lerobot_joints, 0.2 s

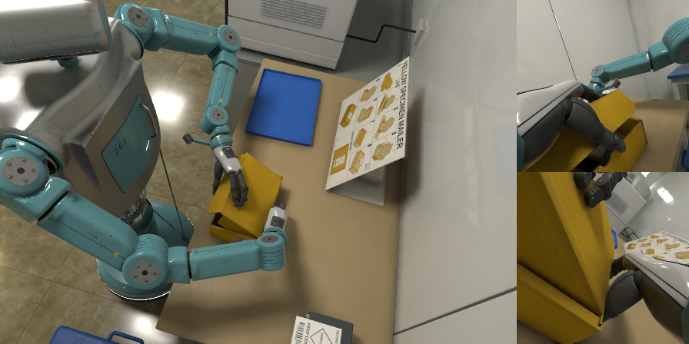R joints 56 10 -44 53 83 -70 -66, 539 -27 877, -5 20 -98, 9 98 20, 88, tips 15 -5 125, 21 98 125, 4 99 125. L joints 58 45 -91 125 -12 -29 100, 395 -16 968, 12 -66 -74, -77 41 -49, 88, tips 17 1 126, 21 -101 126, 4 -103 126. Torso joints 347. Base. Camera 546 -470 1843, -8 54 -84, 96 26 7
{"right_j1.pos": 55.5, "right_j2.pos": 10.4, "right_j3.pos": -44.0, "right_j4.pos": 53.0, "right_j5.pos": 83.3, "right_j6.pos": -70.1, "right_j7.pos": -66.3, "right_grip.pos": 92, "right_thumb_x.pos": 14.6, "right_thumb_y.pos": -5.2, "right_thumb_z.pos": 124.5, "right_index_x.pos": 20.6, "right_index_y.pos": 97.9, "right_index_z.pos": 125.2, "right_middle_x.pos": 3.9, "right_middle_y.pos": 98.6, "right_middle_z.pos": 125.4, "left_j1.pos": 58.3, "left_j2.pos": 44.9, "left_j3.pos": -90.6, "left_j4.pos": 124.5, "left_j5.pos": -12.5, "left_j6.pos": -29.3, "left_j7.pos": 100.2, "left_grip.pos": 92, "left_thumb_x.pos": 16.6, "left_thumb_y.pos": 1.2, "left_thumb_z.pos": 126.0, "left_index_x.pos": 21.0, "left_index_y.pos": -101.2, "left_index_z.pos": 125.7, "left_middle_x.pos": 4.0, "left_middle_y.pos": -103.1, "left_middle_z.pos": 125.8, "t1.pos": 347.2, "forward.pos": 0.0, "left.pos": 0.0, "turn_left.pos": 0.0}

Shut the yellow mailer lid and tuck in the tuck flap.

{"right_j1.pos": 55.4, "right_j2.pos": 10.4, "right_j3.pos": -44.0, "right_j4.pos": 53.2, "right_j5.pos": 83.2, "right_j6.pos": -70.0, "right_j7.pos": -66.3, "right_grip.pos": 92, "right_thumb_x.pos": 15.8, "right_thumb_y.pos": -4.6, "right_thumb_z.pos": 124.6, "right_index_x.pos": 21.0, "right_index_y.pos": 98.9, "right_index_z.pos": 124.9, "right_middle_x.pos": 3.9, "right_middle_y.pos": 98.8, "right_middle_z.pos": 125.4, "left_j1.pos": 60.8, "left_j2.pos": 43.5, "left_j3.pos": -92.6, "left_j4.pos": 123.1, "left_j5.pos": -11.4, "left_j6.pos": -29.4, "left_j7.pos": 97.4, "left_grip.pos": 74, "left_thumb_x.pos": 14.5, "left_thumb_y.pos": -10.4, "left_thumb_z.pos": 126.9, "left_index_x.pos": 21.0, "left_index_y.pos": -87.9, "left_index_z.pos": 128.6, "left_middle_x.pos": 4.1, "left_middle_y.pos": -96.2, "left_middle_z.pos": 126.3, "t1.pos": 347.0, "forward.pos": 0.0, "left.pos": -0.1, "turn_left.pos": 0.0}
